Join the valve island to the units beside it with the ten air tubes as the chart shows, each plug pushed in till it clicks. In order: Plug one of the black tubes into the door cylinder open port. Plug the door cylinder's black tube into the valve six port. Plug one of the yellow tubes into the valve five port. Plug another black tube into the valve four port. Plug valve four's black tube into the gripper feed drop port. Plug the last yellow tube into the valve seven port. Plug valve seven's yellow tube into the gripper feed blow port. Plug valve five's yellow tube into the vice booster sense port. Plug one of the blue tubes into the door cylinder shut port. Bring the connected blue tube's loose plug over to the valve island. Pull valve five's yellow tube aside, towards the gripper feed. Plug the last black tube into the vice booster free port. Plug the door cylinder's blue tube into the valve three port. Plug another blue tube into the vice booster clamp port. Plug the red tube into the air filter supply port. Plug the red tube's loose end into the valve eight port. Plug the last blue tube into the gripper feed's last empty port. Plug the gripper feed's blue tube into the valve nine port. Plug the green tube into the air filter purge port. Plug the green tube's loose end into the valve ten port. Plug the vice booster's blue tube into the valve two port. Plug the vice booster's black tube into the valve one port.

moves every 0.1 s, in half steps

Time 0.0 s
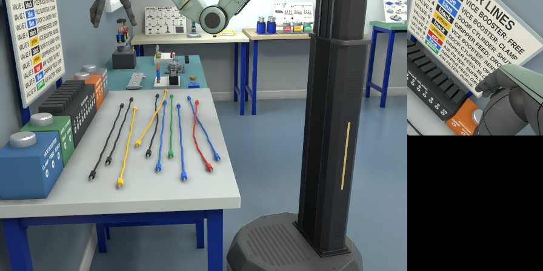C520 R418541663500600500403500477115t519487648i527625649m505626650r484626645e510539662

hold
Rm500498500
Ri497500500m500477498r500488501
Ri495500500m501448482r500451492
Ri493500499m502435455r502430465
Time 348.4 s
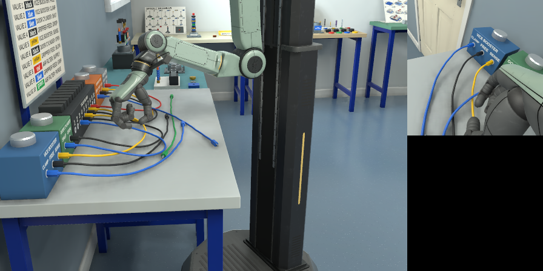C520 R449605549520596483416508446010t522535628i524577631m508552590r487549579e539570614

B451500499
B446500499
B443500500
B442500500
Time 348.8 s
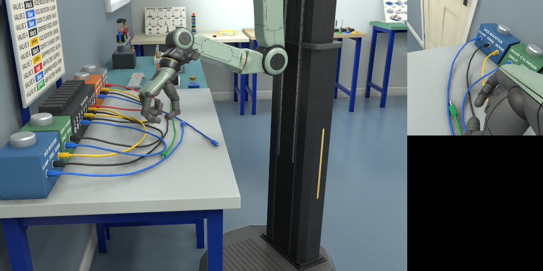C520 R472605561520596483416508446010t522535628i524577631m508552590r487549579e559570624

B444500499
B448500499
B454500499
R496502498 B461500500
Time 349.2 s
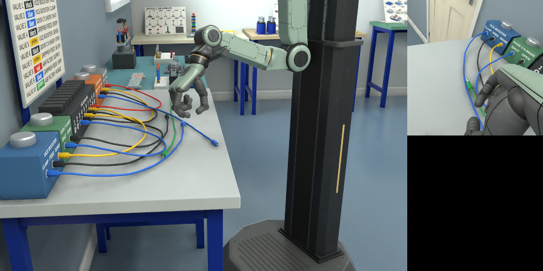C520 R493604571520596482416507446010t522535628i524577631m508552590r487549579e580570635

B471500500
B481500500
B491500500
hold
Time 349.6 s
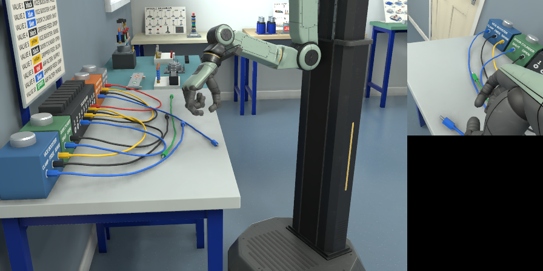C520 R501604576519596482416507446010t522535628i524577631m508552590r487549579e588570639

hold
hold
hold
hold
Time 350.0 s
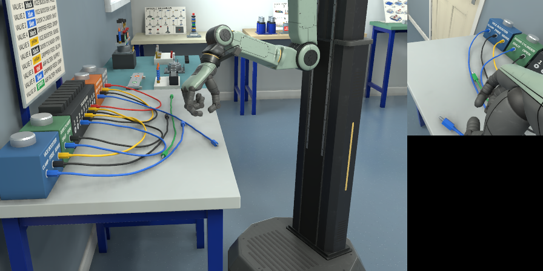C520 R500605575520596482416507446010t522535628i524577631m508552590r487549579e588570639

R512524495
R519548489
R519554489
R513544491
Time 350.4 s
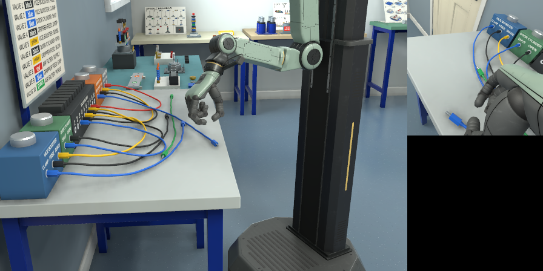C520 R503613573520596483416508446010t522535628i524577631m508552590r487549579e591570641

R509526496497500501500
hold
hold
hold
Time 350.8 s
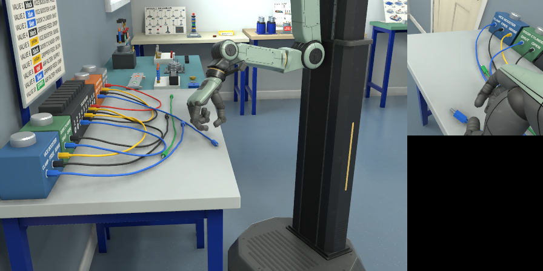C520 R504616573520596482416507446010t522535628i524577631m508552590r487549579e593569642

R504518488
R510536480
R509542482
R505538489
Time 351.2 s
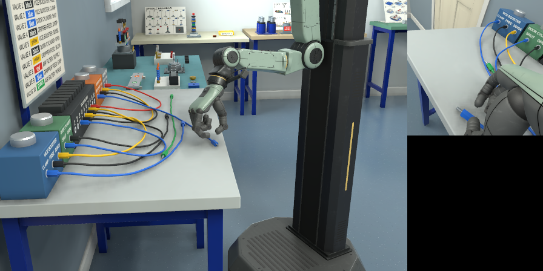C520 R506622570520596482416507446010t522535628i524577631m508552590r487549579e592569642

R503530495
R501520498
R500510500
hold
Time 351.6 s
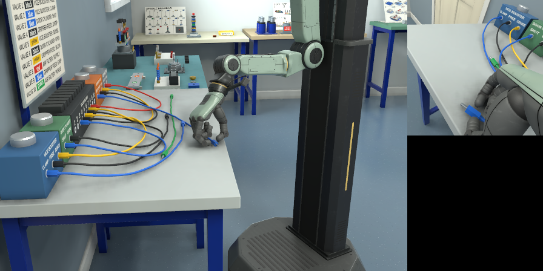C520 R506627569520596482416507446010t522535628i524577631m508552590r487549579e592569643

R500500500500502500500
Rt500501500i500498500
Rt500505500i500495500
hold
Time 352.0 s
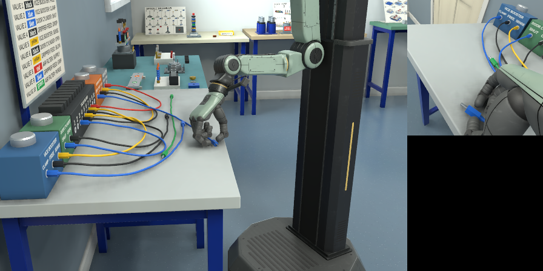C520 R506627569520596481416507447008t522537628i524575631m508552590r487549579e592569643

Ri501495500
Ri501495500
Ri501495500
Rt500501500i500495500
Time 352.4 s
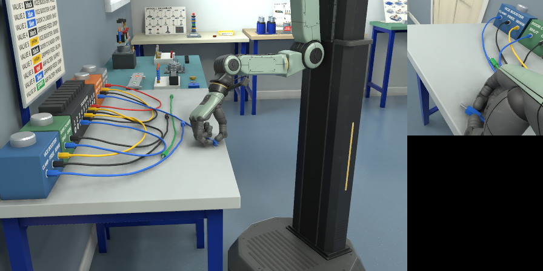C520 R506627569520596481416507447002t522540629i525570631m508552590r487549579e592569643

Rt500499500i500499499
Rt500502499i500498498m500500498r500500498
Rt501505497i501496497m500499496r500500496
R500498500t500503498i500498499
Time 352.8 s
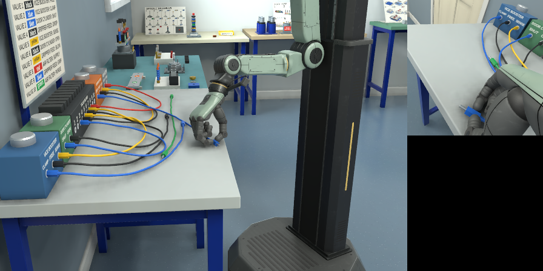C520 R506627569520596482416507447001t522540628i525568630m508552589r487549578e592569643

R500484500t501505498i501496499m500500496r500500496
R500468500m500500496r500500497
R500454500t500503499i500497499m500500496r500500497
R500450500i500498499m500500496r500501497
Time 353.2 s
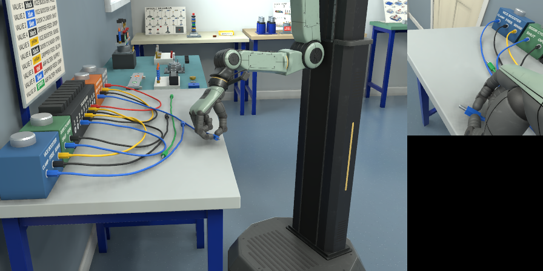C520 R506621569519596481416507447000t522540628i525568631m508552583r487549573e592569643

R500468500m500501497
Ri501497499r500501499
Ri501498499r500501499
Ri500498499r500501500
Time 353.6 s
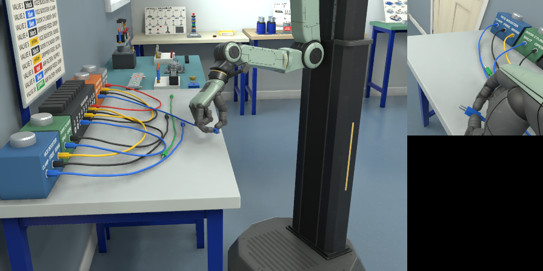C520 R506617569519596481416507447001t522540628i525568631m508553580r487550571e592569643

hold
R499494502i500497499m500500501r500500501
R492470507500508500500t501506497i501494497
R481442515501516498500t502509496i502492495m500500499r500500499
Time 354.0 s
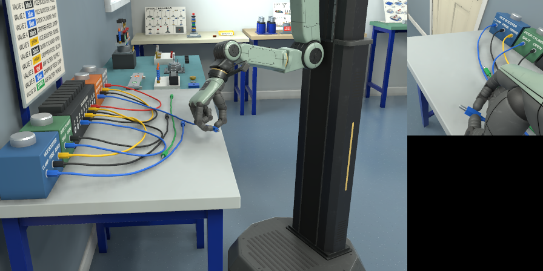C520 R505614570519596481414507449001t522540628i524568631m508553581r487550572e592569642

R475422523503526499500t502511496i502491495m500501497r500501497
R471412526504534497500t502512495i502489494
R471408526504538497500t502513494m500501498
R470406528504538497500t502514493i502487493
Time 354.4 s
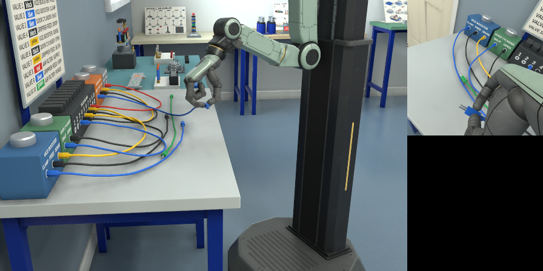C520 R499595575515596478405509470001t522541629i524568631m508554578r487551569e588570640

R466410532502538496500t502515493
R459418538502538496500i503486492r500500501
R446436549504538497500t502516492m500499501
R435456559504538496500i503485491
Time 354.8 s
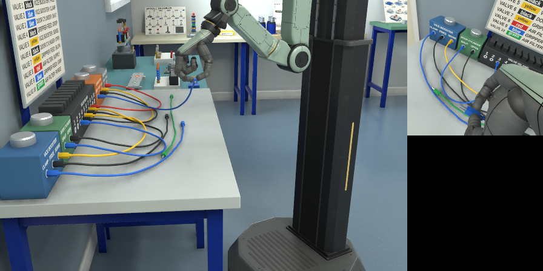C520 R492579582511596475401510495000t523541629i525568631m508554577r487551569e577571634

R429472565503538495500t502516491i502484490
R428484569502536496500
R427494571504536497500t502517491i502483490
R427498571504538497500t503518490m500501499r500500499
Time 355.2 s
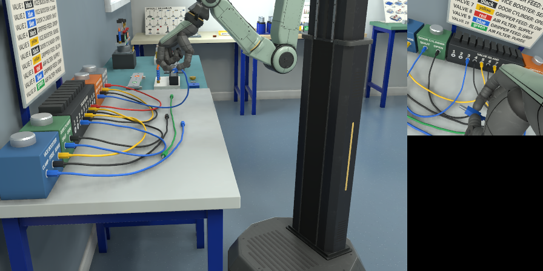C520 R475574598507596473404514526000t522542629i524568631m508553578r487551570e565570630

R426500568504540497500
R426500568502540496500t503519489i503482488
R425500570501538498500
R425500570503538499500
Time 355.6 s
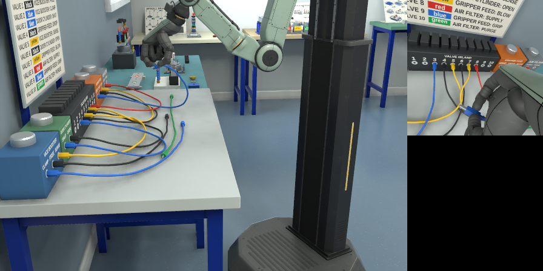C520 R460574611502596472415516549000t523542629i525568631m508554577r487551569e552568629

R427500571503538499500t503520488i504481487m500500499r499500499
R427502571501538498500
R426506568501538498500
R424512567501538498500
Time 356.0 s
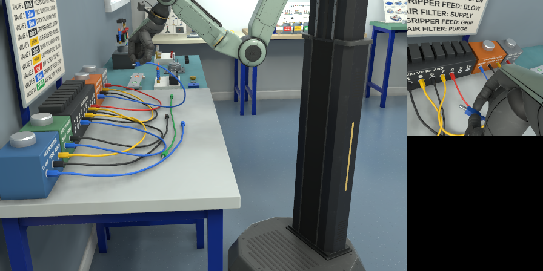C520 R444574626496596472432518571000t522542629i524568631m508554576r486551568e538563631

R428526564501540498500
R433540558501540498500
R444562546501538498500
R455580531500538500500
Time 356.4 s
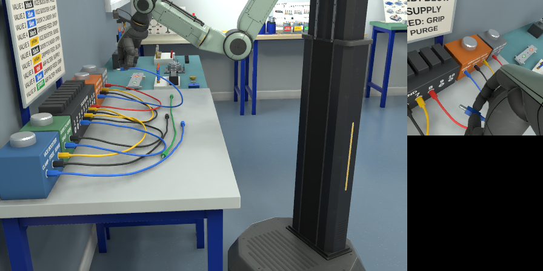C520 R427583640490596473459521589000t522542629i524568631m508554576r486551568e528558632

R465592521500538500500
R470596514500538500500
R474590512498536499500
R477582511498532499500
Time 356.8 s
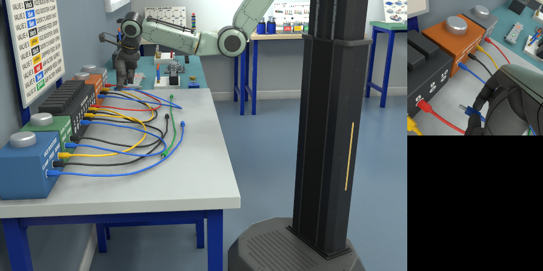C520 R420603644485596475485522596000t522542629i524568631m508554576r486551568e522555632

R479568510500520500500
R485554508502508501500
R494530504
R499510502
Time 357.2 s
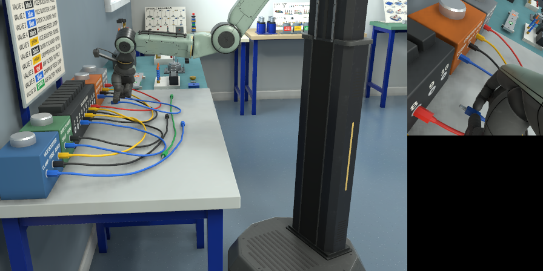C520 R416614645483596477494523597000t522542629i524568631m508554576r486551568e518552632

Rt503519489i504482489m500500499
Rt502515492i503486492m500500498r500501499
R496500500499500502500t502510495i502490495m500501498r500501498
R476502499500500504500m500500499r500501499
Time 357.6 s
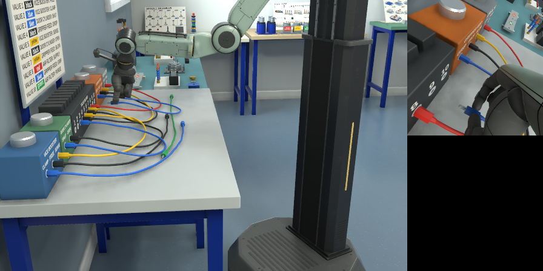C520 R416615645482596477494522597000t523542629i526568631m508554575r486552567e518552632

R454502497499498506500
R448502496499496506500t502511494m500500501
R456502498499496506500t502513493i502488493m500500501
R476500499500498504500t502515492i502486492r500499501
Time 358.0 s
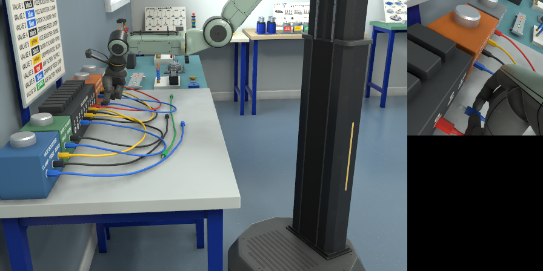C520 R406615645479595476491523597000t522541629i525568631m508554575r486552566e511547632

Rt502517491i503484490
Rt502516491i503485491
Rt502512494i502489494m500500499r500501499
Rt501510495i500491494
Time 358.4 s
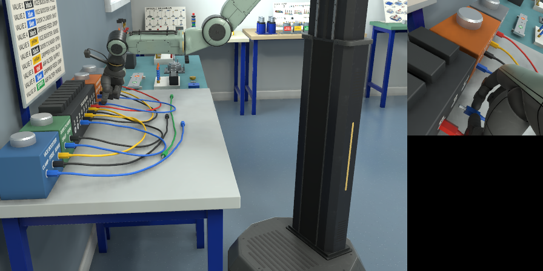C520 R405615645478594476490522597000t523542629i527567632m508554575r486551567e510546632

hold
Rt502510495m500500501r500500501
hold
R497500501
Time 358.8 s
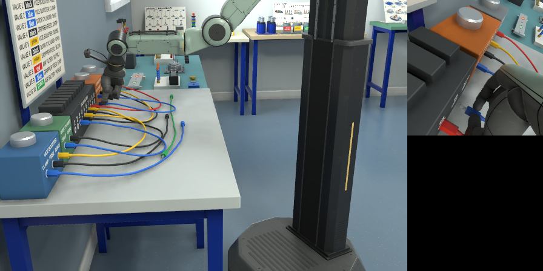C520 R405615645478594476490522597000t522542629i524568631m508554575r486552567e511546632

R490500502
R486498502
R487498500
R487500498
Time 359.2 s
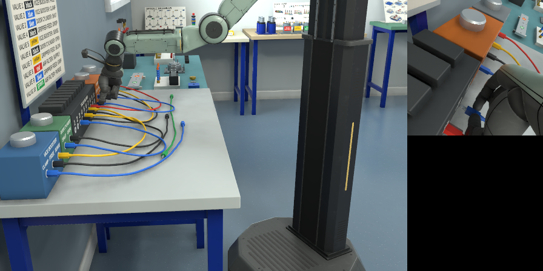C520 R402615645478594476490522597000t522542629i524568631m508554576r486552567e508544632

R487498498
R489498499
Rt502511494i502490494
Rt503513493i503488493
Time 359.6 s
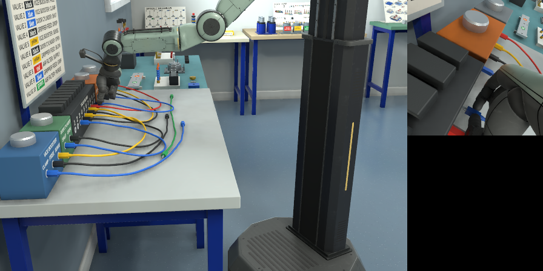C520 R401615645478594476490522597000t522542629i524568631m508554576r486552567e506542632

Rt503515492i503486492
Rt503517491i503484491
Rt503518490i502482489
Rt504520488i503480487
